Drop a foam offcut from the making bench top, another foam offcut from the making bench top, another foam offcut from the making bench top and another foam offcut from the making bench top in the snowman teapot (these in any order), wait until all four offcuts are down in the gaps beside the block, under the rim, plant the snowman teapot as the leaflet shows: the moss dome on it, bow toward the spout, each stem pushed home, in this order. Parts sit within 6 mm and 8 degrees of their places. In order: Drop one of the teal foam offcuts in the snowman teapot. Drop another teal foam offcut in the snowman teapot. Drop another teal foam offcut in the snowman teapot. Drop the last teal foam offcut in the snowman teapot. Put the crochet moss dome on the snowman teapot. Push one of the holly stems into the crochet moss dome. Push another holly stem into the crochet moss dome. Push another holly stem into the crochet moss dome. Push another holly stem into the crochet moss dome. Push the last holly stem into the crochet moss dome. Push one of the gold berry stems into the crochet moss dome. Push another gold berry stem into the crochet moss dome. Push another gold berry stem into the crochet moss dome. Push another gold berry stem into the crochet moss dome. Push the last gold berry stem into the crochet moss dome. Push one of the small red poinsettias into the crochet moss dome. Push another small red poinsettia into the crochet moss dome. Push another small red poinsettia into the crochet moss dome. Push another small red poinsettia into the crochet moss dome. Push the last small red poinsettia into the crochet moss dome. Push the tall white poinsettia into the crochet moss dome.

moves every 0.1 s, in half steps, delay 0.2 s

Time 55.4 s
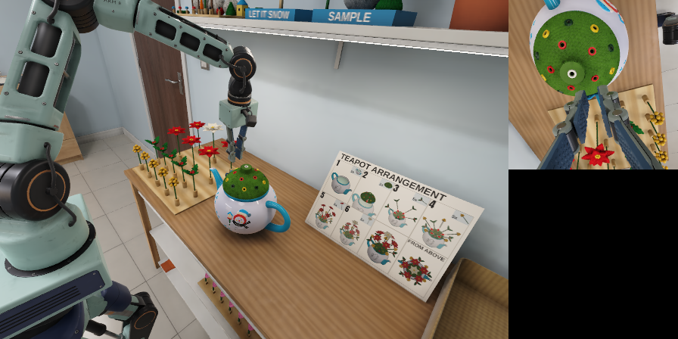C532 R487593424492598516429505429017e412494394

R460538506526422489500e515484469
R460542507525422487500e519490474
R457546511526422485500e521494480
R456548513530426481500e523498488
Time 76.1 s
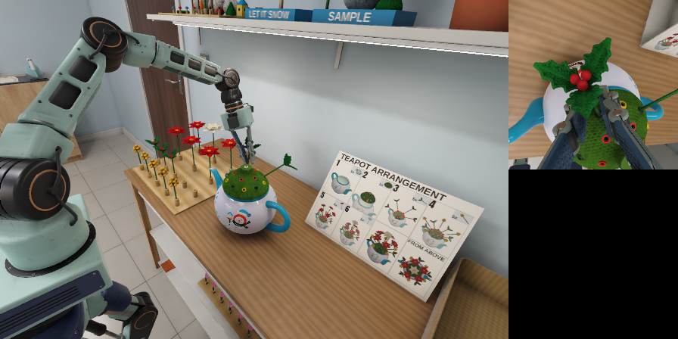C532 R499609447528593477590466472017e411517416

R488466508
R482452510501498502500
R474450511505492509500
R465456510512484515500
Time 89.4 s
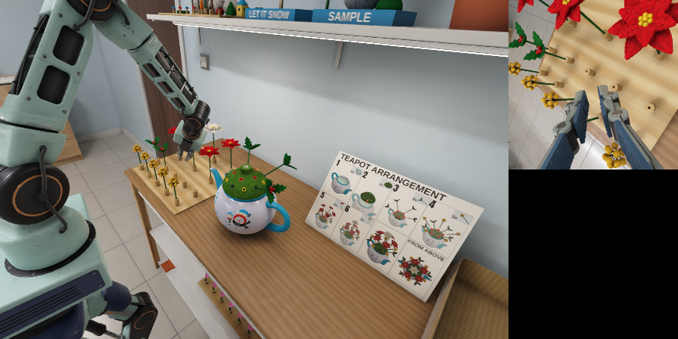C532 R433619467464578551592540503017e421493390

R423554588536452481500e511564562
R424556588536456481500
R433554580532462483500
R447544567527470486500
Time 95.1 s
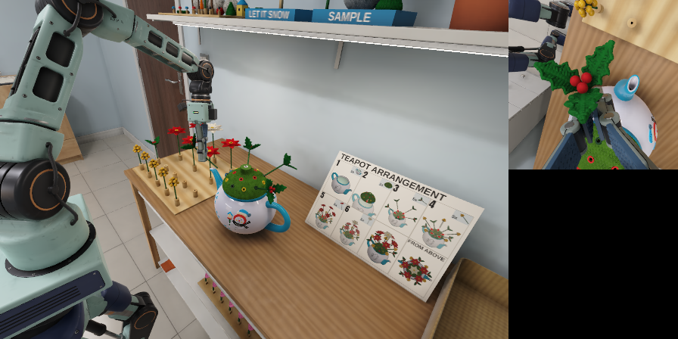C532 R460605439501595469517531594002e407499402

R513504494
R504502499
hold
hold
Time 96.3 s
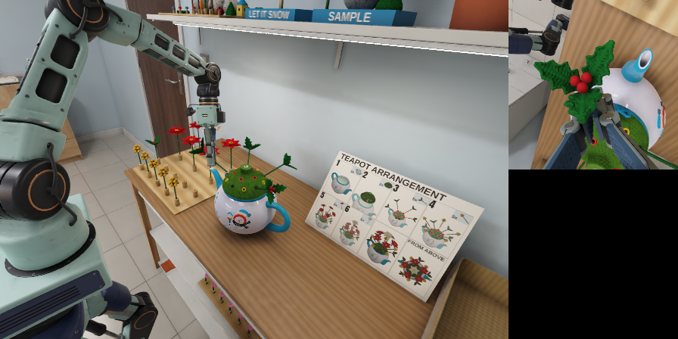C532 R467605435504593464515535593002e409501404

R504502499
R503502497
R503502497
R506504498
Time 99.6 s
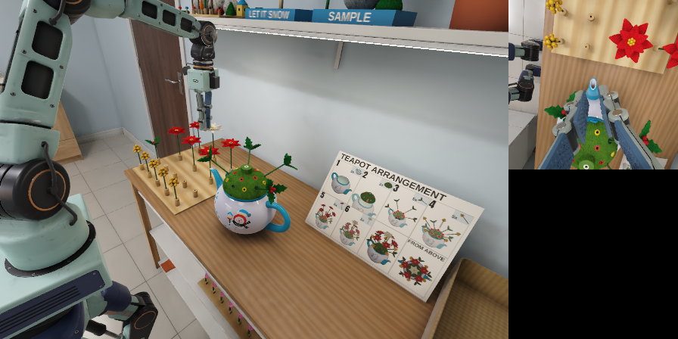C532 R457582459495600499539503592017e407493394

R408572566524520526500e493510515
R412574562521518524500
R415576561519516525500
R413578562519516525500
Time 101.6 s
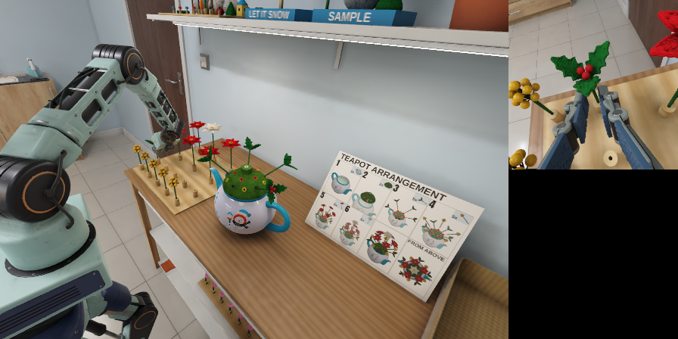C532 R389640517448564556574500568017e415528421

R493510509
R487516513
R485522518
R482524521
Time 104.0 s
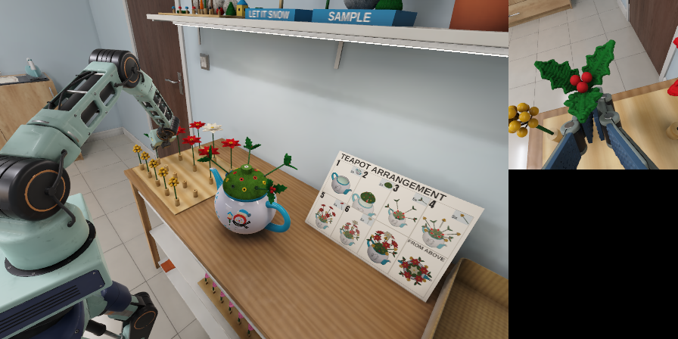C532 R384637523449564557574500567002e411531424

R500472500
hold
hold
hold
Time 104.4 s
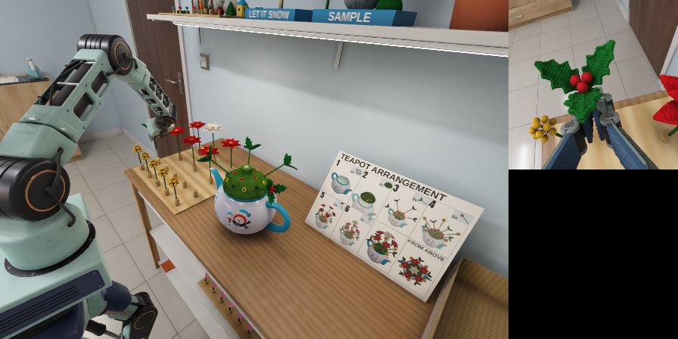C532 R384627523449565556574500568002e409522420

R506492492496506506500e494492496
R512482481487514513500
R522466465477526520500
R535456450467536528500
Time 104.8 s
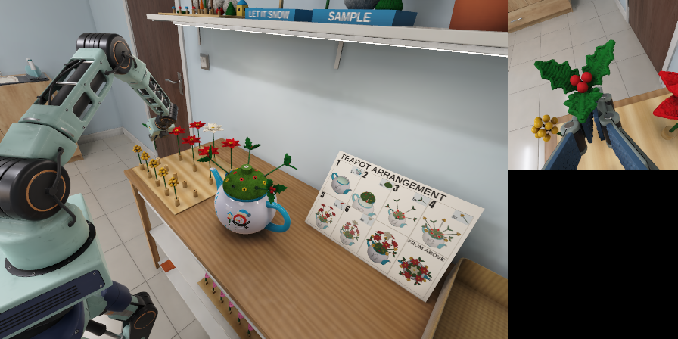C532 R384626522448564556576504565002e409522419

R545444434460546537500
R552440423455550541500
R560438416451554542500
R561442413451554542500
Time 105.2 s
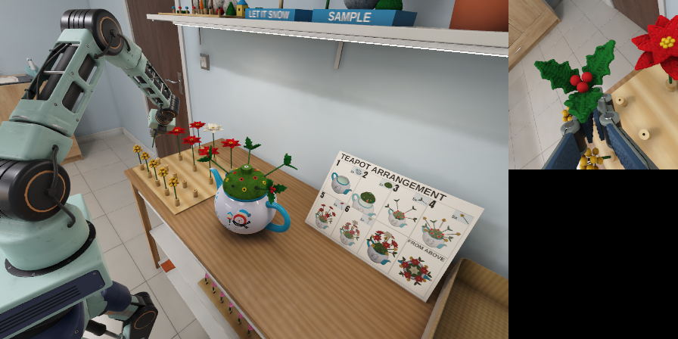C532 R392615510450566556587536534002e410510411

R565446412451556542500e497444437
R569448406449558543500e496450440
R569454406450556540500e499458441
R575456404448560539500
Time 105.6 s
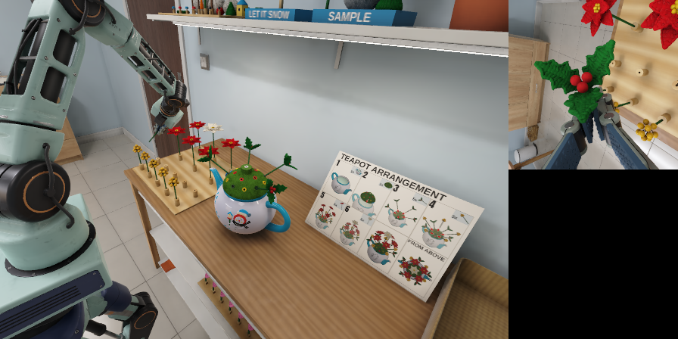C532 R406602490452570553573566480002e411495397

R575462404449560537500
R575464404451560536500
R577470404451562536500
R577474404450564534500
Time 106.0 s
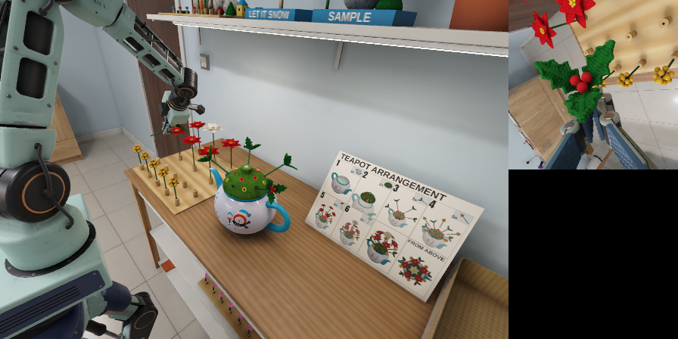C532 R421593469454574548531565430002e410487383

R575480404452564532500
R574484407453566529500e500490475
R573490411453568529500
R570496414455568528500
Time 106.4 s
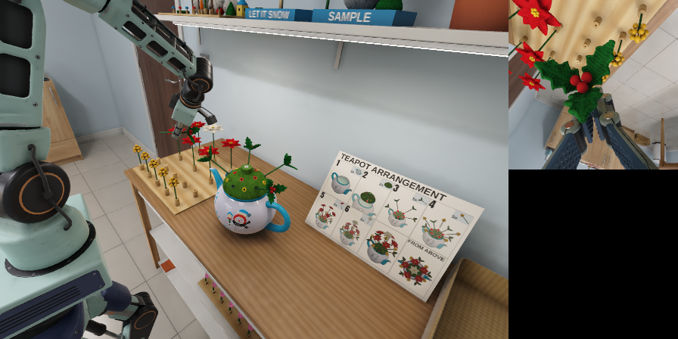C532 R437587448457579544477537410002e411482373

R569500417458568525500
R564504421459570523500
R561508426460574520500
R557512432464572519500
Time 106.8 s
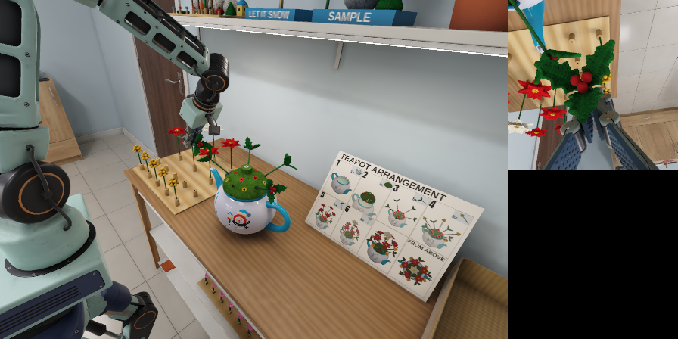C532 R452587429462584539429500430002e412481369

R554518435466574518500
R551522438468574517500e503506514
R546526444472574516500e502506518
R541530448474578515500e504506518
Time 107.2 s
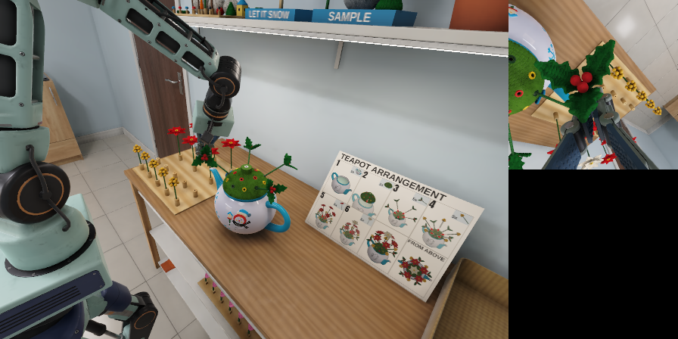C532 R464590414470588535405475482002e414481368

R538532451476580515500
R534534457479578514500
R528534465482570510500
R522530471486560509500
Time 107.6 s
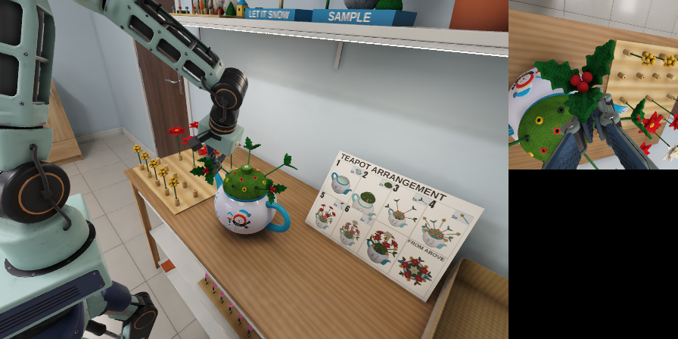C532 R473596403479592534416465542002e415482372

R514522480491542505500
R509514489495528504500
R504508494498514501500
hold
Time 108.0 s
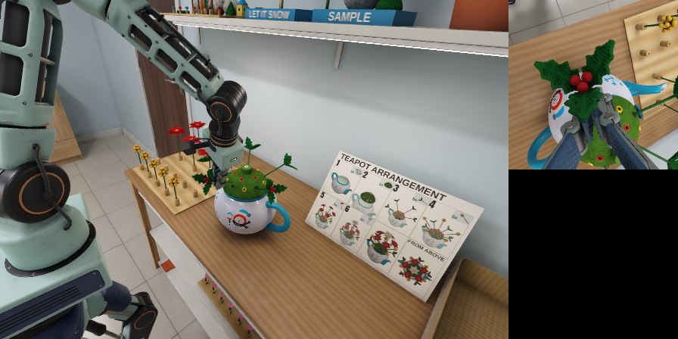C532 R477602397486593533442466574002e416484376

hold
hold
R493506505
R487512506499500503500
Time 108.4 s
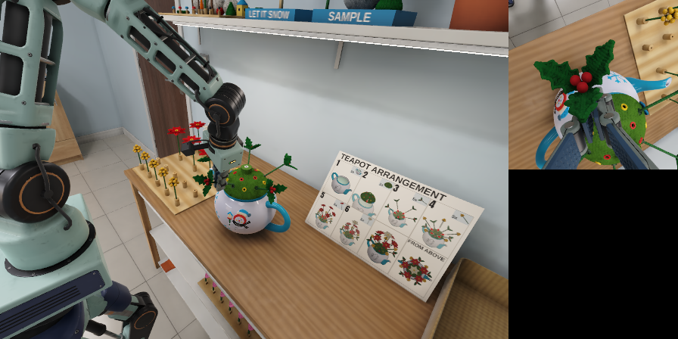C532 R477602397488594533445466576002e416484376

R489512506
R496510506
R501508508
R505508509
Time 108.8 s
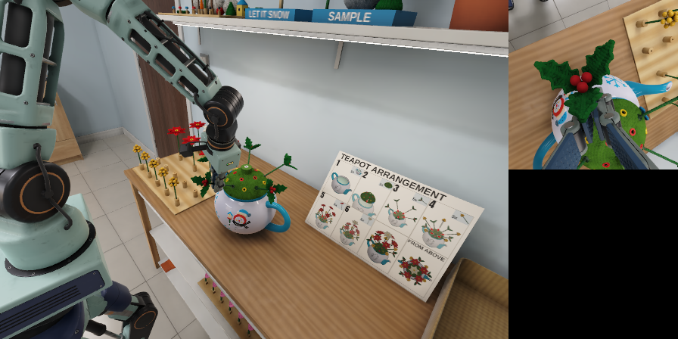C532 R475605398486594532445466576002e416484377

R506506506
R503504503
R503502503
R503502503
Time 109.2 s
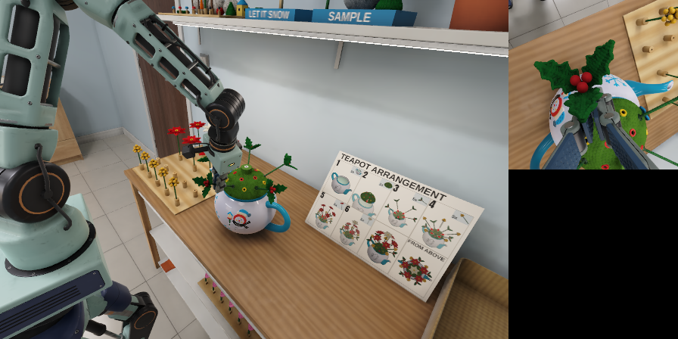C532 R476606400486594532445466576002e417486379

R503502503
R503502503
R507506508
R511510513
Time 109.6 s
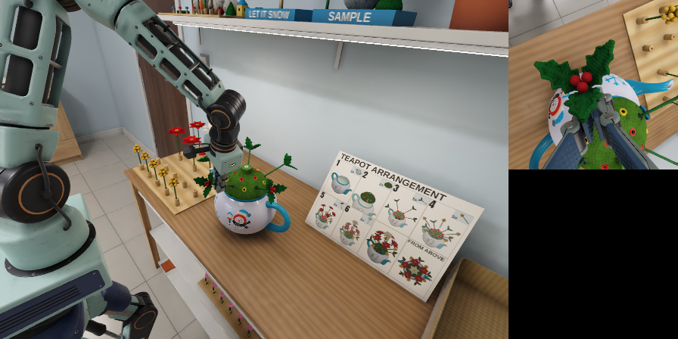C532 R476607400486594532445466576002e417486380

R512514515
R512514515
R510510511
R507506508
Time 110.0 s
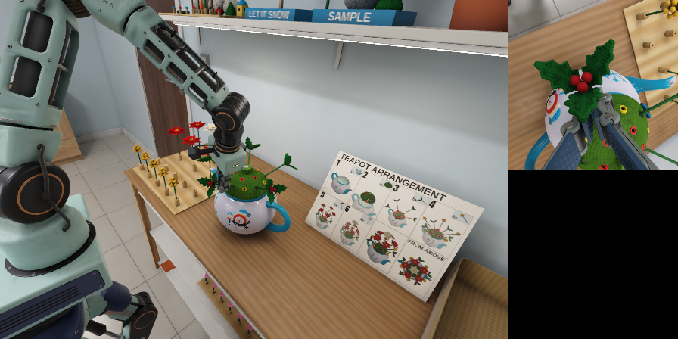C532 R479609403486594532445466576002e419488383

R502502506
Re499504509
R500500500
hold
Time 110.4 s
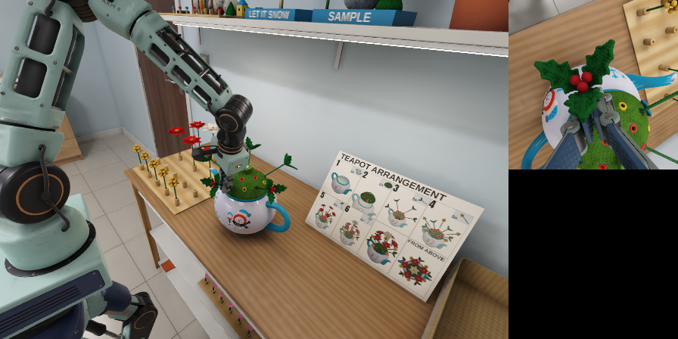C532 R480610404486594532445466576002e421490385

R500500500500500500511
hold
hold
hold
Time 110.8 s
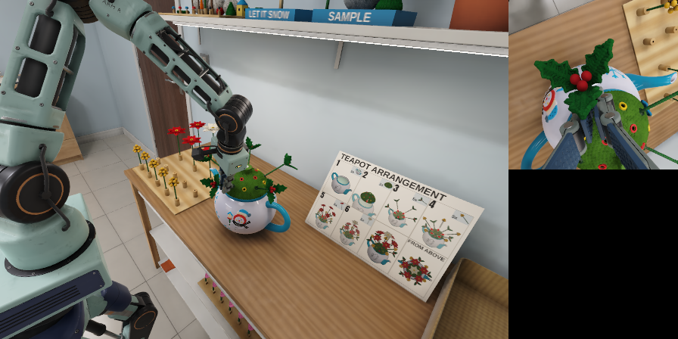C532 R480610404487594532445466576008e421490386

hold
Re507492478
Re515484459
Re518482454
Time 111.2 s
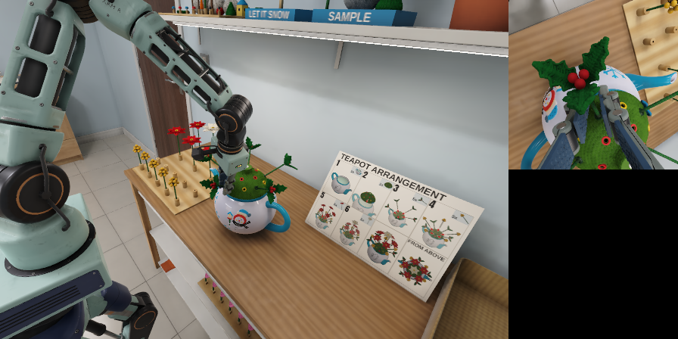C532 R480610405487594532445466576017e421490386

Re517484458
Re516488461
Re515490463
Re515492465
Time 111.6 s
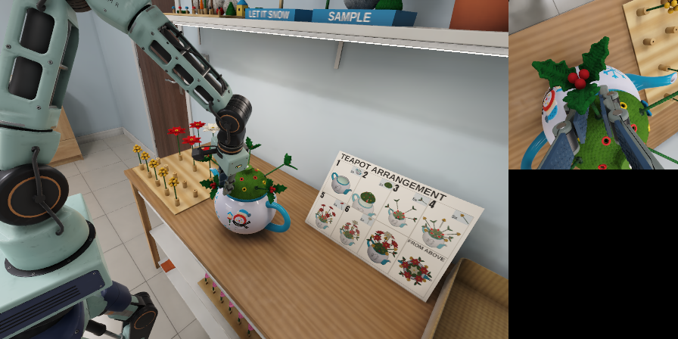C532 R480610405486594532445466576017e424486377

R499496498e512492468
R502488495e503494478
R504478492
R504464488
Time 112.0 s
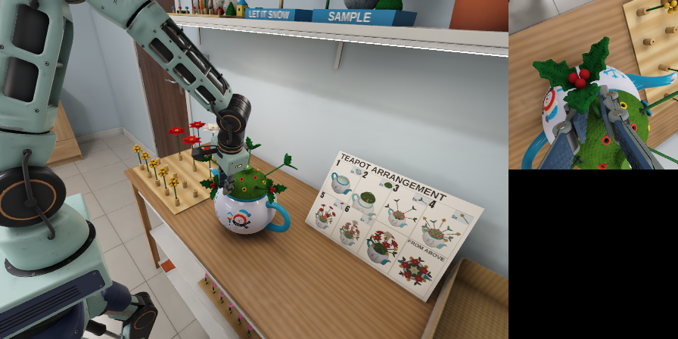C532 R480610404486594532445466576017e427484369

R507452485499496498500
R510448486498488494500
R508452493495476487500
R501464504490462478500
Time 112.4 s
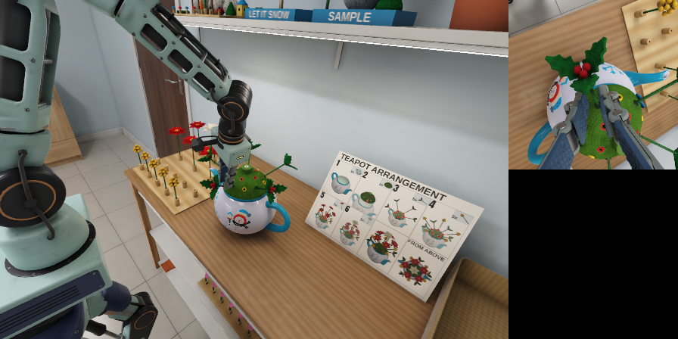C532 R482601401487594532443467575017e423482365

R494478513486448471500
R480492522483436468500
R466502529481430469500
R448506533478426467500
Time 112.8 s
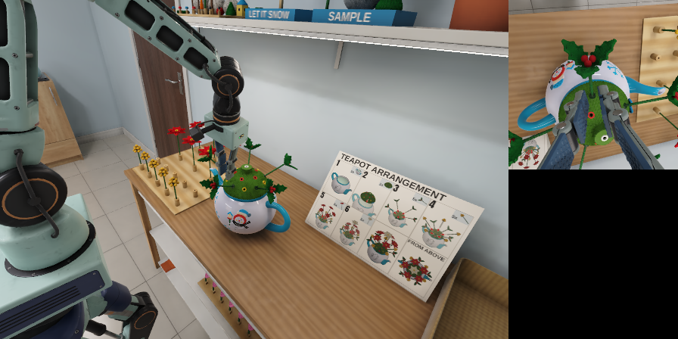C532 R481594402496598521417485554017e417479360

R431510532477426470500
R415514536475426471500
R403520538476428472500
R393524539474430475500
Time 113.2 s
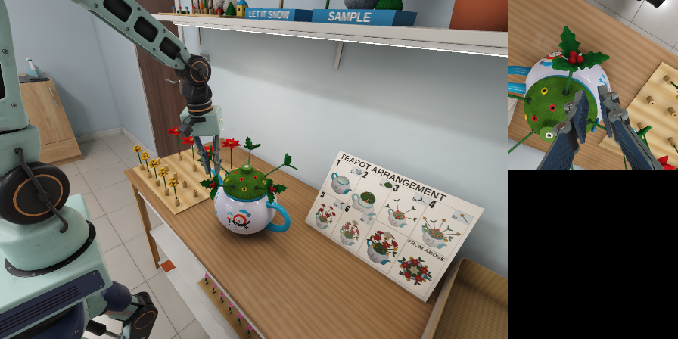C532 R469596410512599506401512501017e409477357

R387528539473432476500
R385536540473436476500
R387542539473440478500
R388548543473442478500e468522579
